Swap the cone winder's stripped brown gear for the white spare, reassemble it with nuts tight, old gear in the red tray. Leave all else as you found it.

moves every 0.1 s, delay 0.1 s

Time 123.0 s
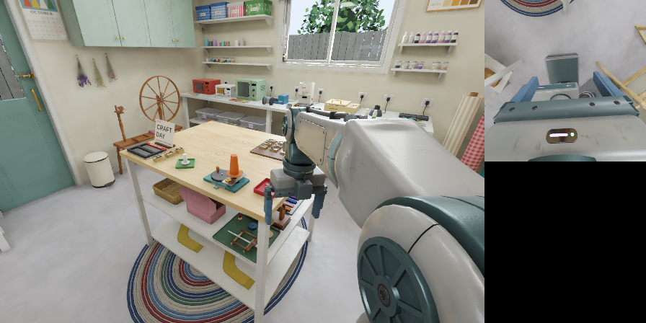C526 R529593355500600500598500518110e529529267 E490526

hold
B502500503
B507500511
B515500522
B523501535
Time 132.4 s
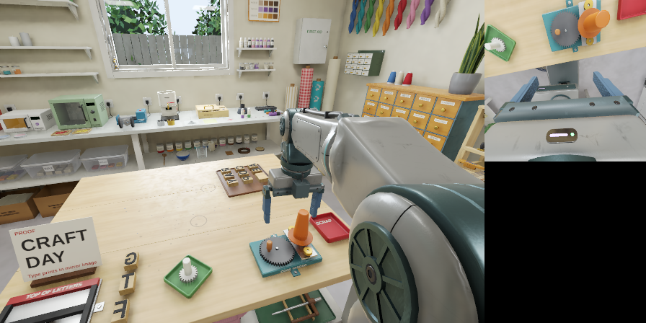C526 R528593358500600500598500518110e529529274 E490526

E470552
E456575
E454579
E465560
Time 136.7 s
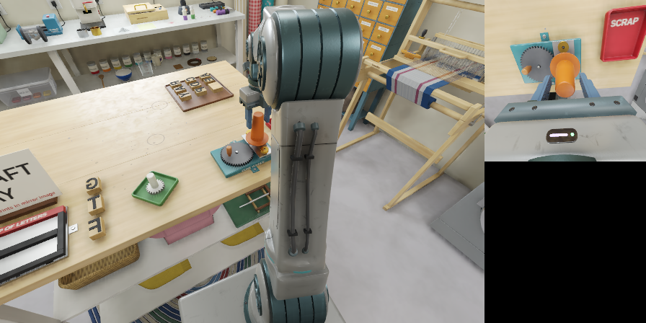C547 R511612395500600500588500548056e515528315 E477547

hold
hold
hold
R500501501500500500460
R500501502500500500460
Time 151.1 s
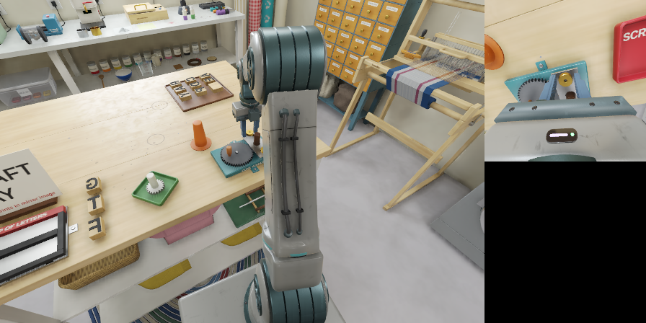C547 R505632406500600500594500533035e512537330 E477547

R499502502500558500500
R499502501500559500500
R499501501500559500500
R500501501500559500500
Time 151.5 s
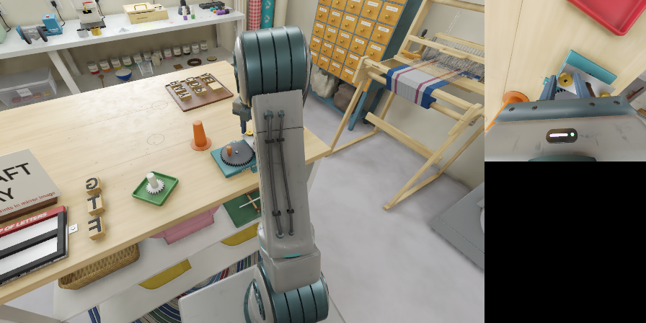C547 R505632406500600500588500453035e507537330 E477547

R500501501500558500500
R500502501500558500500
R500501501500559500500
R500501502500559500500
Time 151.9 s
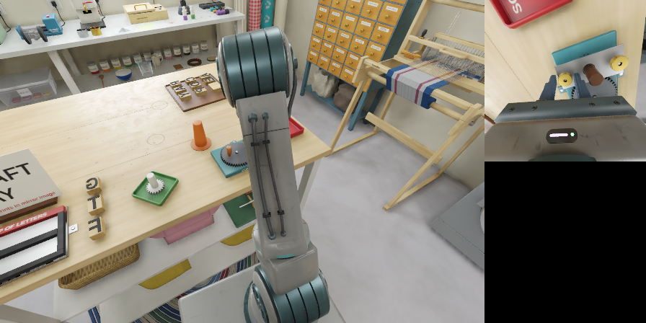C547 R505632406500600500515500401035e502538330 E477547

R499501501500559500500
R499502501500555500500
R500502501500537500500
R500501502500513500465
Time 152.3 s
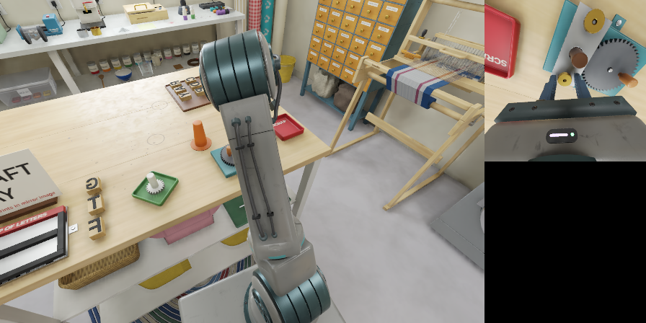C547 R505632406500600500441500419035e496539329 E477547

R500501502500481500500
R499501501500456499500
R499501501500443500500
R499501501500440500500
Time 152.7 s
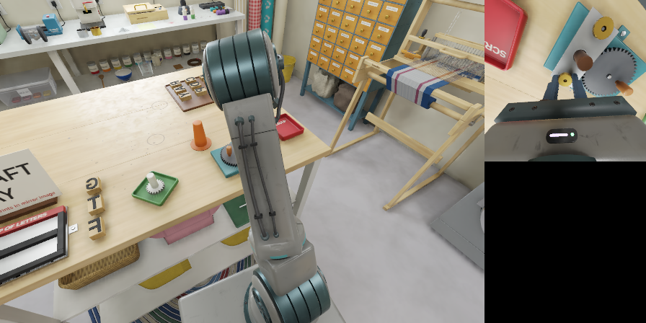C547 R505632406500600500470500405025e497538329 E477547

R499501501500440500500
R499501502500440500500
R499501502499441500500
R499502502499441500500
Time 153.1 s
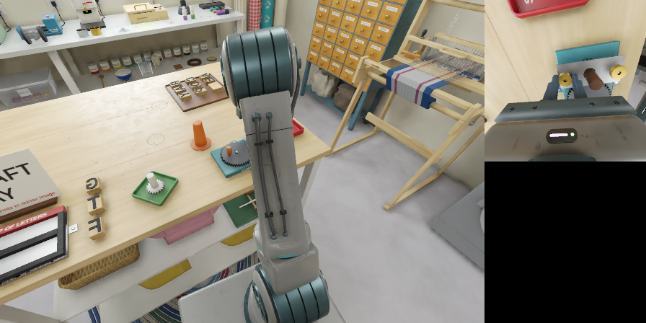C547 R505632406500600500552500414025e503537330 E477547

R499502502500441500500
R499502502500441500500
R499502502500441500500
R499502502500440500500
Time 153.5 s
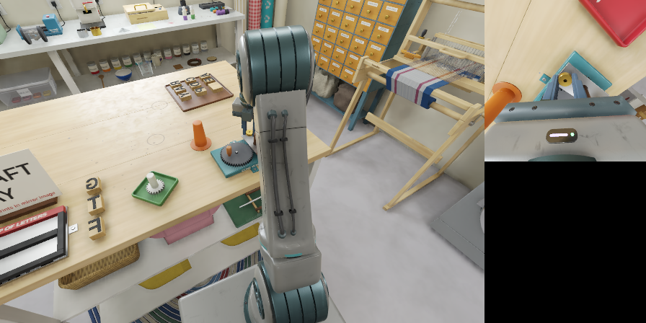C547 R505632406500600500598500480025e508537330 E477547

R499502502499440500500
R499502502499441500500
R499502502500441500500
R499502502500441500500
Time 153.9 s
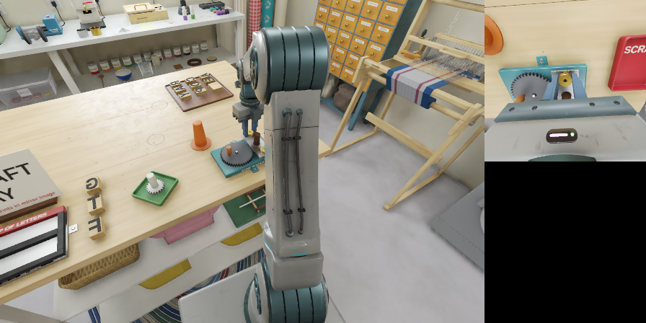C547 R505632406500600500580500560025e514537331 E477547

R499502502500441500500
R499502502500441500500
R499502502500440500500
R499502502499440500500
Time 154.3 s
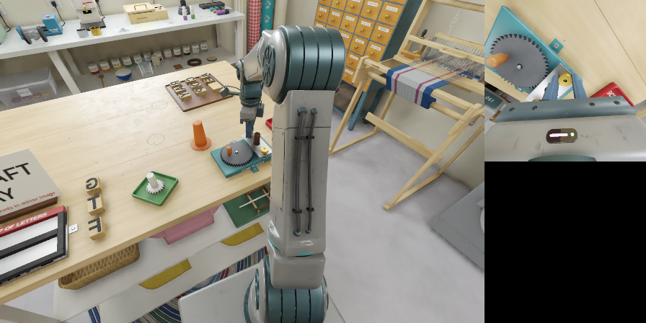C547 R505632406500600500510500600025e518537331 E477547

R499502502499441500500
R499502501499441501500
R499502501499441501500
R499502501499444500500
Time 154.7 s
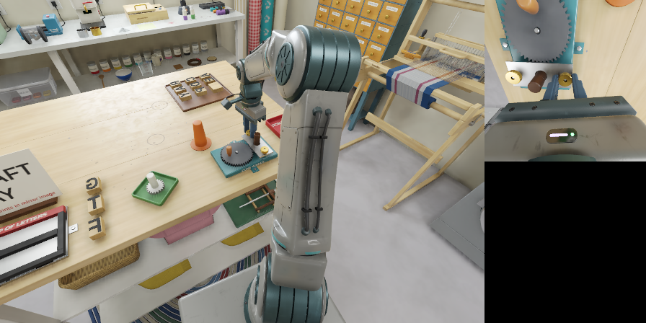C547 R505632406500600500432500574025e524538332 E477547

R499502501500464500500
R499502501500485500500
hold
hold
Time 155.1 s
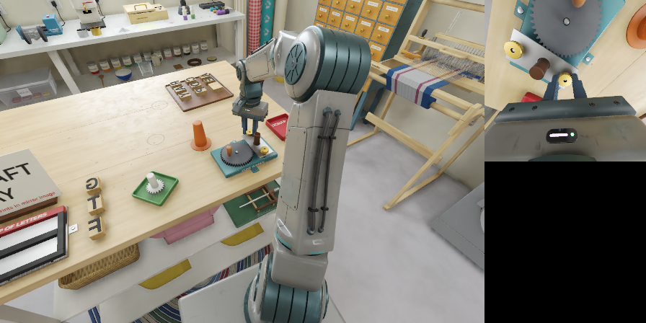C547 R505632406500600500408500539025e527538333 E477547

R499502501500502500510
R499502501500506500500
R499502501500525500500
R500501502500545500500
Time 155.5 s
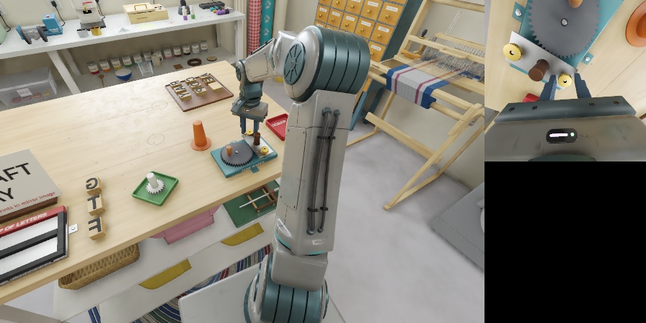C547 R505632406500600500411500545035e527538333 E477547

R500501502500556500500
R500501502500558500500
R500501501500559500500
R499501501500559500500
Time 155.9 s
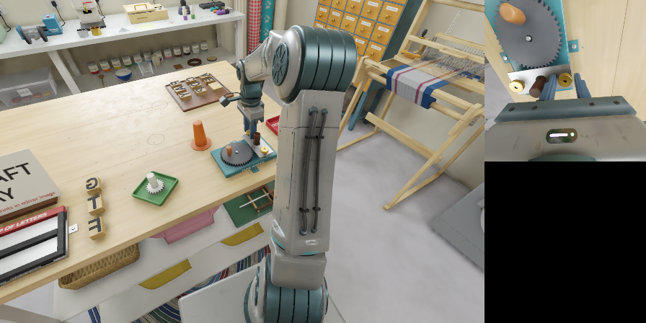C547 R505632406500600500468500595035e522537332 E477547

R499501501500559500500
R500501502500559500500
R500501502500559500500
R500502501500559500500
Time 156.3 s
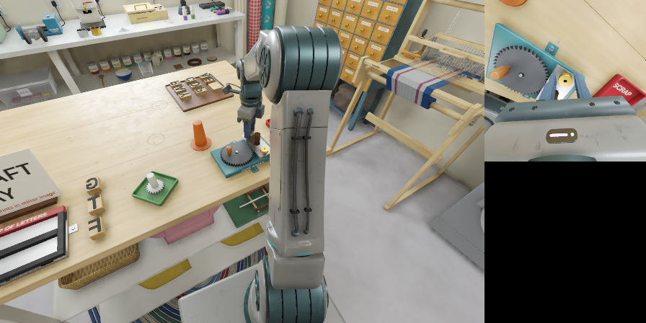C547 R505632406500600500548500588035e517537331 E477547

R499502501500559500500
R500501501500558500500
R500501502500558500500
R500501501500559500500
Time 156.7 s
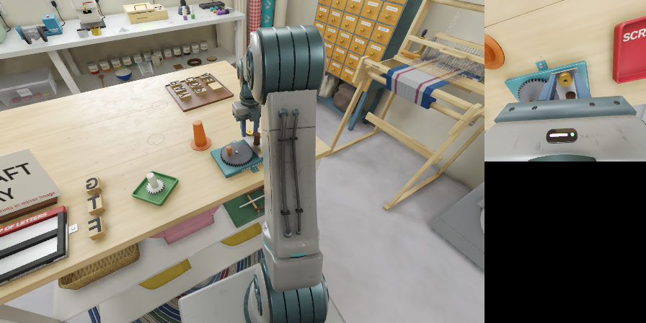C547 R505632406500600500597500524035e512536330 E477547

R499502501500559500500
R499502501500559500500
R500502501500559500500
R500501501500559500500
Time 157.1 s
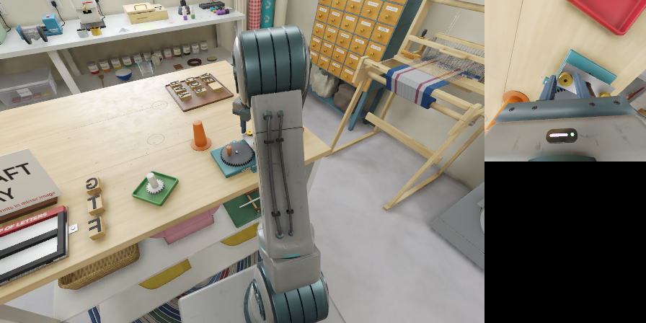C547 R505632406500600500583500444035e507537330 E477547

R500501501500558500500
R499501502500558500500
R500502502500559500500
R500501501500559500500
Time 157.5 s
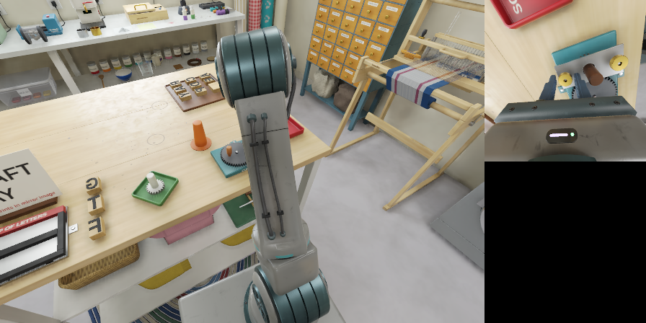C547 R505632406500600500515500401035e502537329 E477547

R500501501500559500500
R499501501500555500500
R499502502500537500500
R500502501500513500465
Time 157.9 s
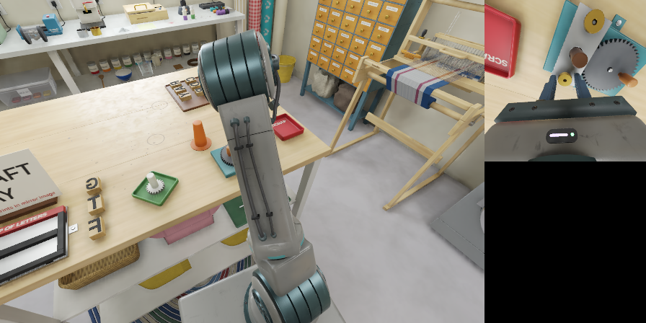C547 R505632406500600500441500420035e496539329 E477547

R501501501500481500500
R500501501500455500500
R500501501500443500500
R500501501499441500500
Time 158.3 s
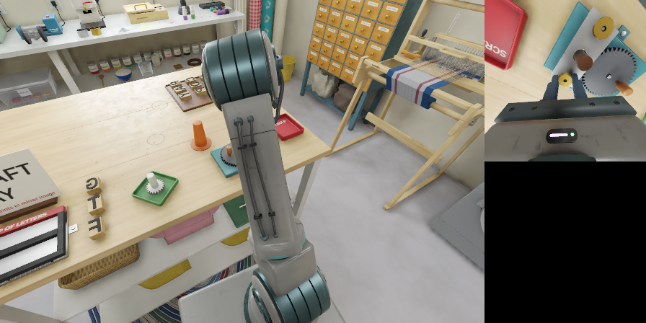C547 R505632406500600500471500404026e497538329 E477547

R500501501499441500500
R500501501500440500500
R500501502500440500500
R499501502500441500500
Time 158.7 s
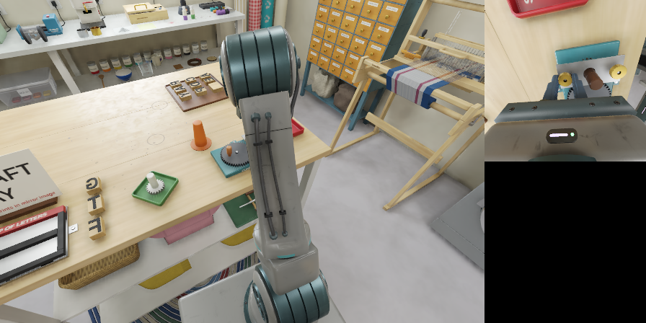C547 R505632406500600500551500414026e503537329 E477547

R499501502500441500500
R499501502500441500500
R499501502500440500500
R499501502500440500500
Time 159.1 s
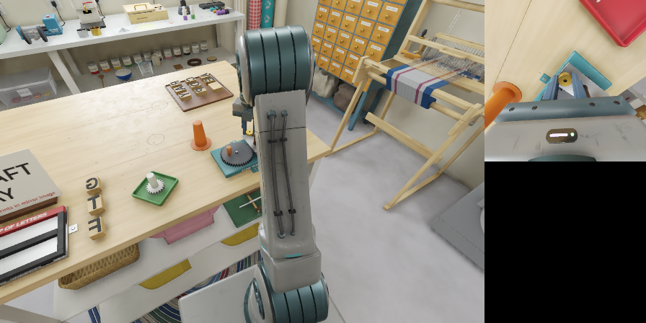C547 R505632406500600500598500480026e508537330 E477547

R499501502500441500500
R499501502500441500500
R499501502500441500500
R499501502500441500500
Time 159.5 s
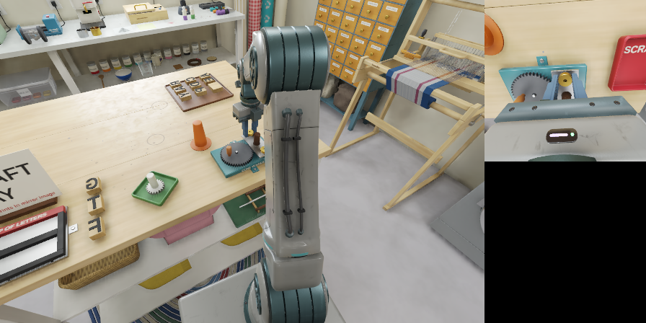C547 R505632406500600500580500560026e513536330 E477547

R499501502500441500500
R499501502500440500500
R499501502500440500500
R499501502500441500500
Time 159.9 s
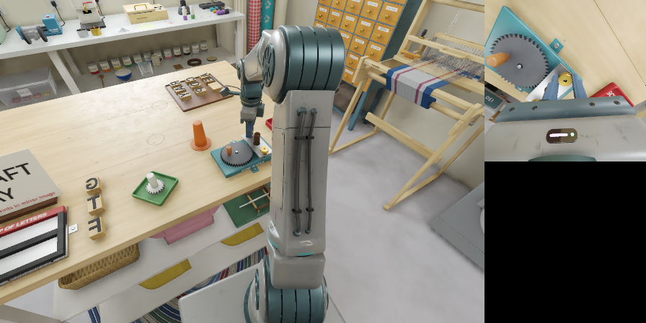C547 R505632406500600500509500600026e518537331 E477547

R499502501500441500500
R499502501500441500500
R499502501500440500500
R499502501500444500500
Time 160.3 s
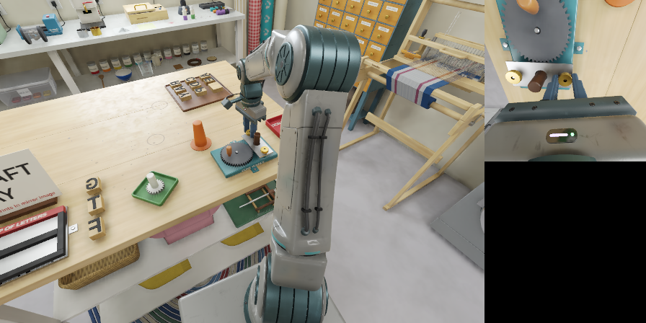C547 R505632406500600500433500574026e524537332 E477547

R499502501500464500500e513496492
R499502501500486500500
hold
hold
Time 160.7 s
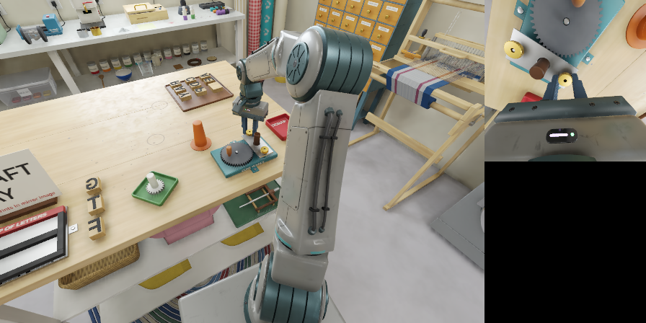C547 R505632406500600500408500539026e528538333 E477547

R499502501500501500510
R499502501500506500509
R499502501500525500500
R500501502500545500500
R499501502500556500500
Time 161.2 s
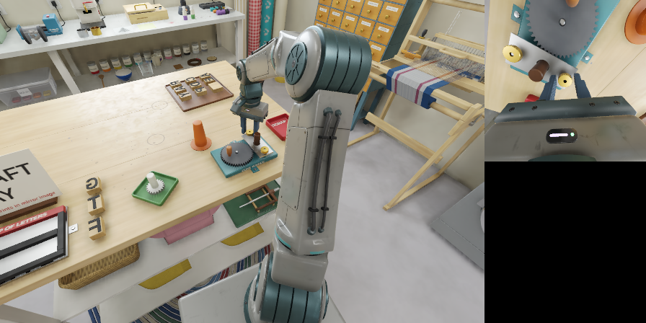C547 R505632406500600500414500551035e527538332 E477547

R499501501500559500500
R500501501500559500500
R500501501500559500500
R500501502500559500500
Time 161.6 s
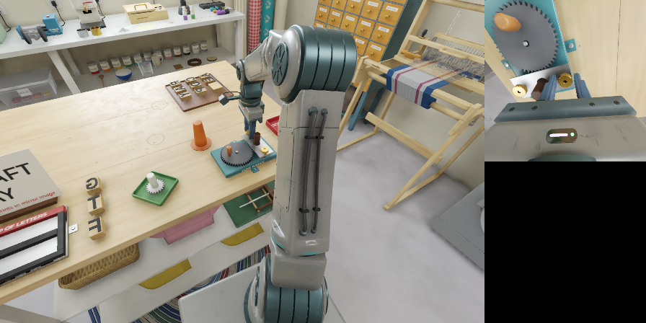C547 R505632406500600500468500595035e522537331 E477547

R499501501500559500500
R499501501500558500500
R499501501499558500500
R500501502499559500500
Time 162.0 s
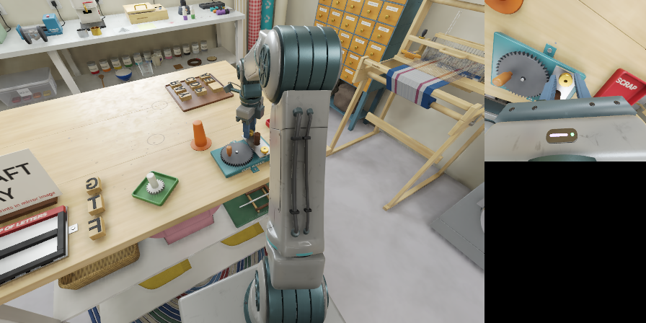C547 R505632406500600500549500587035e516536331 E477547

R500502502500559500500
R500502501500559500500
R499502501500559500500
R499501501500559500500
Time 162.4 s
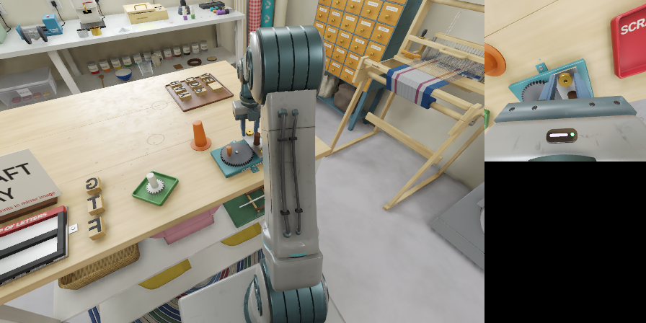C547 R505632406500600500597500523035e511537330 E477547

R499501501500558499500
R500501501500558500500
R500502502500559500500
R500502501500559500500
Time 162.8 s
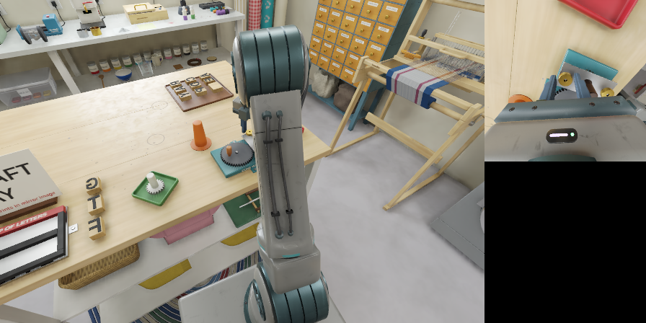C547 R505632406500600500577500436035e506537330 E477547

R499501501500559500500
R500501501500559500500
R500501501500559500500
R500502502500558500500
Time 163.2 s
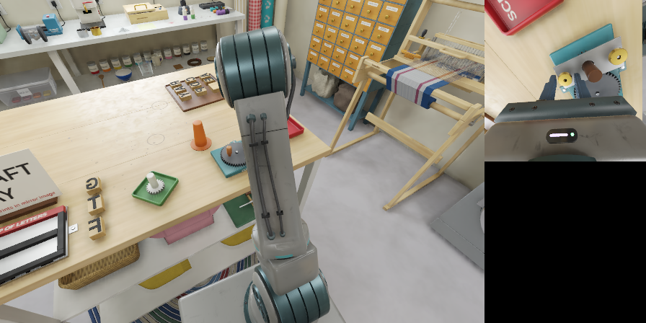C547 R505632406500600500504500400035e501538329 E477547

R499502501500558500500
R500501502500559500500
R499501501500555499500
R500501501500537499500
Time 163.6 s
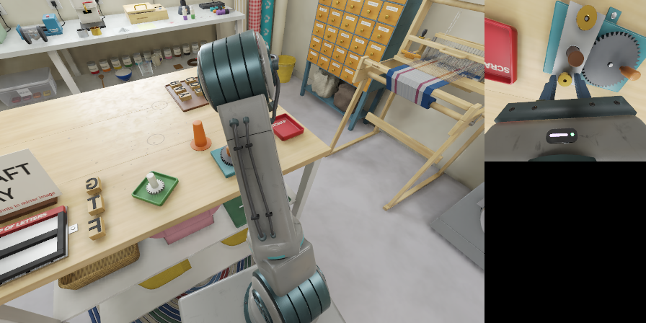C547 R505632406499600500429500429035e495539329 E477547

R499502501500513500465
R500501502500481500500
R500501502500456500500
R499501501500443500500
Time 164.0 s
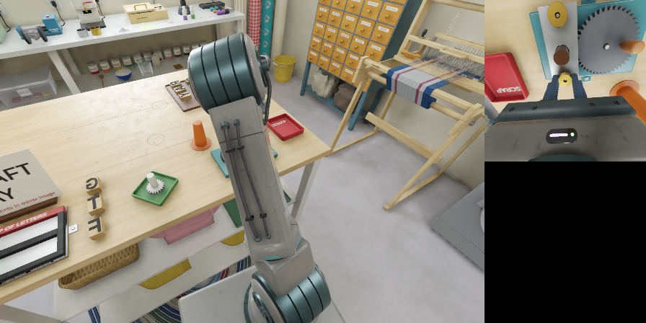C547 R505632406500600500415500447025e493540329 E477547

R499501501500440500500
R499501501500440500500
R499501501499441500500
R499501501499441500500
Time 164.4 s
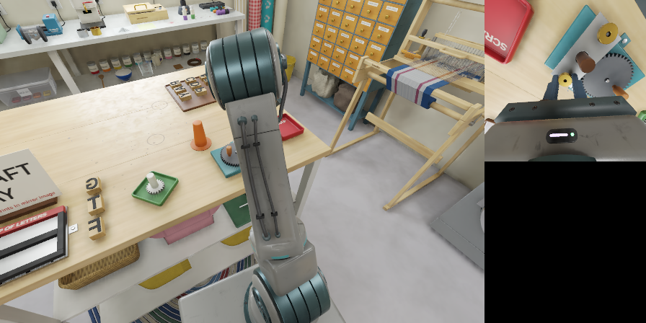C547 R505632406500600500481500402025e499538329 E477547

R499501501499441500500
R499501501499440500500
R499501501499440500500
R499501501499441500500
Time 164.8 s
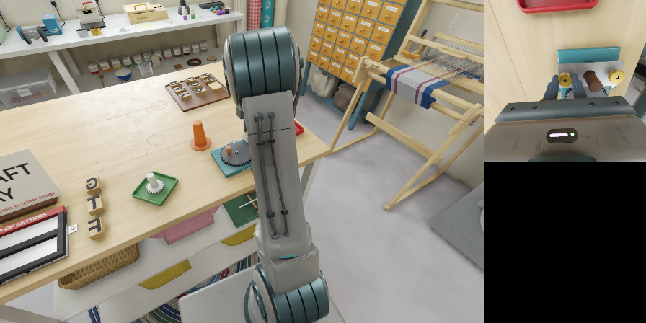C547 R505632406500600500560500420025e505537329 E477547

R499501501499441500500
R499502501499441500500
R499502501499441500500
R499502501500441500500
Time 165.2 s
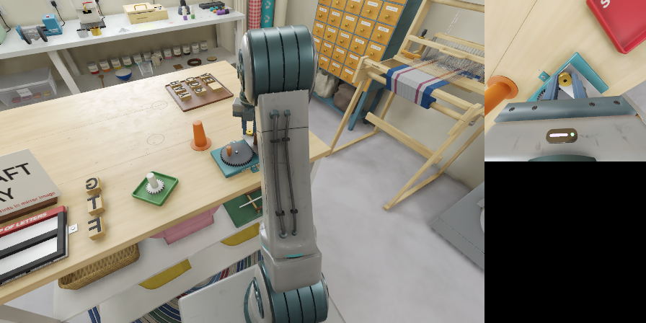C547 R505632406500600500598500481025e510536330 E477547

R499502501500440500500
R499502501499440500500
R499502501500441500500
R499502501500441500500
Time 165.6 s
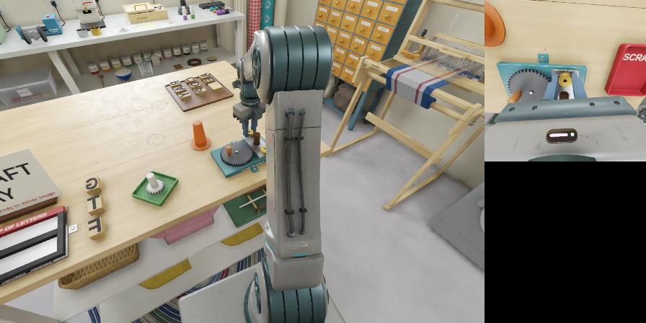C547 R505632406500600500580500560025e515536331 E477547

R499502501500441500500
R499502501500441500500
R499502501500441500500
R499502501500440500500
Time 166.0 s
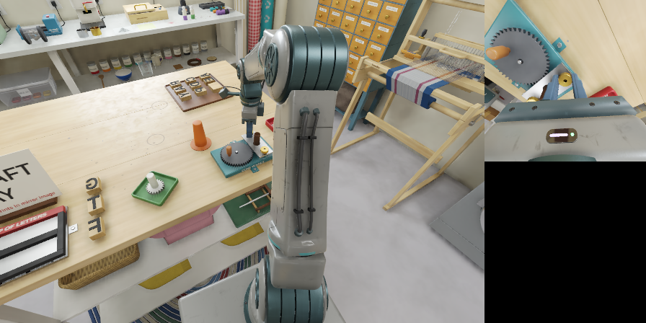C547 R505631406500600500499500600025e520537331 E477547

R499502501500440500500
R499502501500441500500
R499502501500445500500
R499502501500464500500
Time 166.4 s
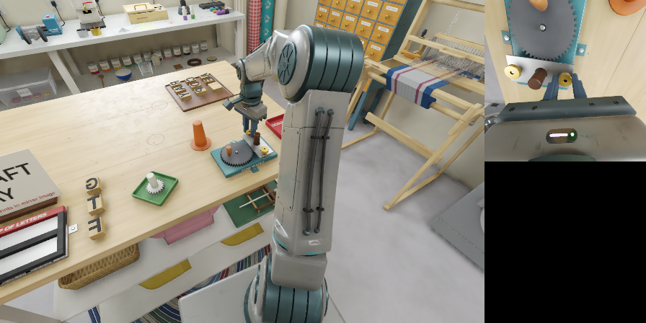C547 R505631406500600500432500574025e525538332 E477547

R499502501500485500500
hold
hold
R499502501500501500510
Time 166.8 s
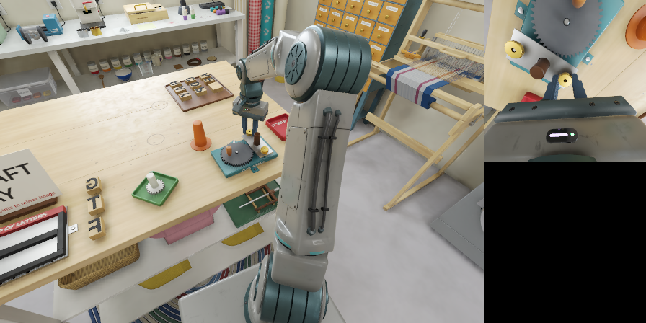C547 R505631406500600500408500539025e527538332 E477547

R499502501500506500500
R499502502500525500500
R500501502500546500500
R500501502500557500500
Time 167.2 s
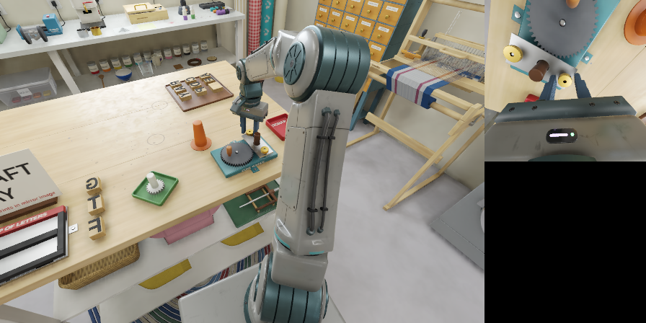C547 R505632406500600500414500551035e526538332 E477547

R500501501500559500500
R500501501500559500500
R500501501500559500500
R499501501500559500500
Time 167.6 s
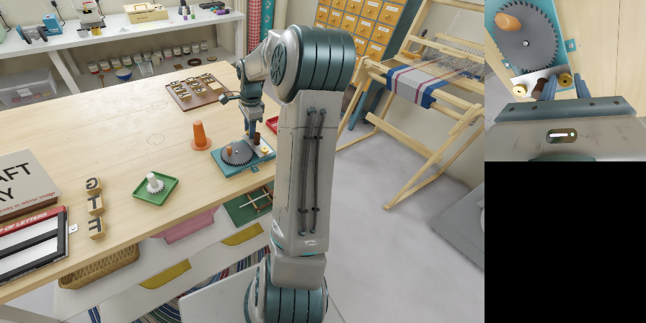C547 R505632406500600500478500598035e521537331 E477547

R500501502499559500500
R500501502499558500500
R500502502500558500500
R499502501500559499500
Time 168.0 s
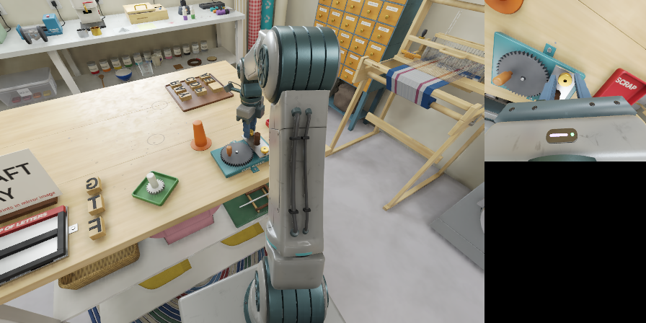C547 R505631406500600500557500582035e516537331 E477547

R499501501500559499500
R500501501500559500500
R500502501500559500500
R500502501500559500500
